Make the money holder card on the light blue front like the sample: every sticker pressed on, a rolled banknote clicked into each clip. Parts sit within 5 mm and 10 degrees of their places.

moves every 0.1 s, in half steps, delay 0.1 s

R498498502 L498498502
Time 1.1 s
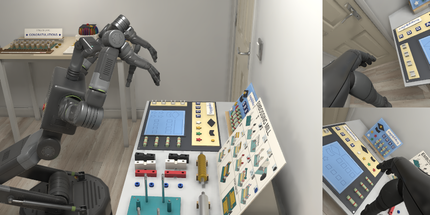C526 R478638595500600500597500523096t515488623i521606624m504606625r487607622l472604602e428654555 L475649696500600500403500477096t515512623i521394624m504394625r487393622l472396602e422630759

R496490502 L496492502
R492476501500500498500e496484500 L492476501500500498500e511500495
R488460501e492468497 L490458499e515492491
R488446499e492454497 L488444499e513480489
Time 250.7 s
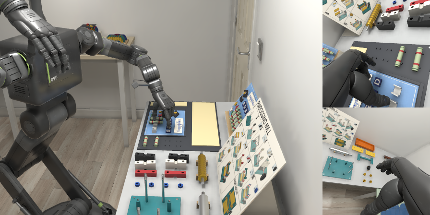C526 R428572467499600500589501455096t515488623i521606624m504606625r487607622l472604602e364588476 L497690604493600498437497577054t515501625i515406625m506456574r491460566l479461559e465643701

L485498450496544504500
L487498452498542504500
L486498456498542502500
L488500461498542502500
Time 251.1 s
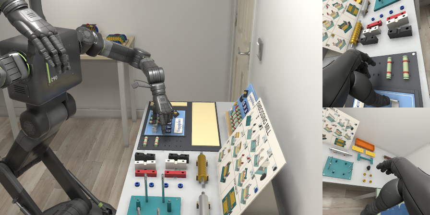C526 R428572467499600500589501455096t515488623i521606624m504606625r487607622l472604602e364588476 L494690594491600499462497593054t515501625i515406625m506456574r491460566l479461559e469645694

L490506465496542504500
L491512469498542504500
L493516475498542502500
L494516483498538502500
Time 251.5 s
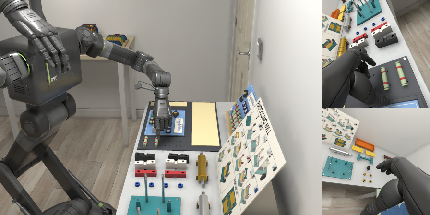C526 R428572467499600500589501455096t515488623i521606624m504606625r487607622l472604602e364588476 L492691587488599500490498600054t515501625i515406625m506456574r491460566l479461559e473647686

L497514490498528502500
L498510496498518502500
L498504500
hold
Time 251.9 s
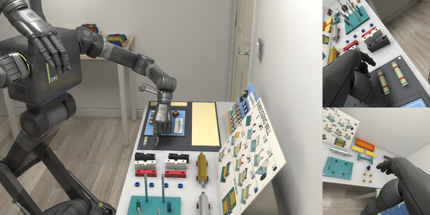C526 R428572467499600500589501455096t515488623i521606624m504606625r487607622l472604602e364588476 L491694585487599501508500600054t515501625i515406625m506456574r491460566l479461559e474648680

hold
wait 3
L500498504
hold
hold
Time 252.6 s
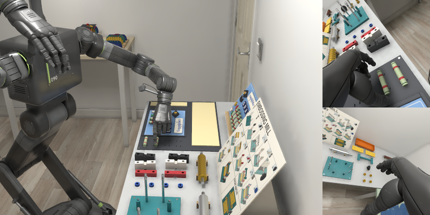C526 R428572467499600500589501455096t515488623i521606624m504606625r487607622l472604602e364588476 L491694585487599501508500600054t515501625i515406625m506456574r491460566l479461559e474648680

hold
L500510502
L500520500
L498524500
L498522500e500502500
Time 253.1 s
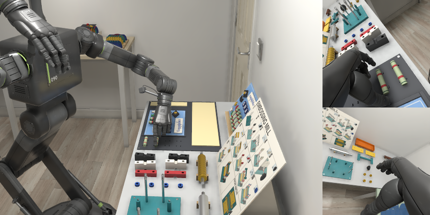C526 R428572467499600500589501455096t515488623i521606624m504606625r487607622l472604602e364588476 L491697585487599501508500600054t515501625i515406625m506456574r491460566l479461559e474649680

L500516502
L502510502
L500504502
hold
